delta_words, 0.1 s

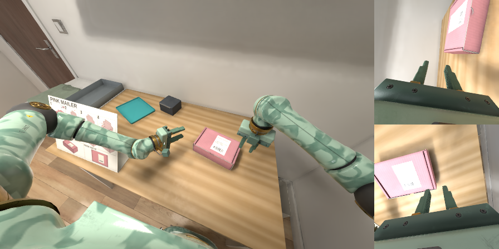R 248 446 287, 0 100 0, 84 0 -54, 30. L -29 470 386, 78 22 58, -17 98 -13, 40. Base. Head 18 47. Camera 615, 0 73 68, 100 0 0

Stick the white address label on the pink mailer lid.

done
